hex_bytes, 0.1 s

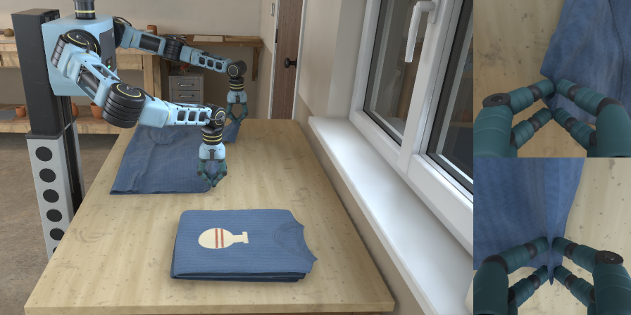R -58 634 1216, 1 100 0, 100 -1 4, 0, tips 19 -9 128, 19 7 128, -19 8 128, -19 -8 129. L 23 599 1714, 4 100 0, -100 4 -3, 0, tips 19 10 129, 19 -6 128, -19 -8 129, -19 9 129. Base. Camera 1450, 1 41 91, 100 -3 0

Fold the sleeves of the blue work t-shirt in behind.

7FF7E07D57F08047FFFFF80080080080080080080080080080080080080085F77D8117F57FEFFF800800800800800800800800800800800800800800800
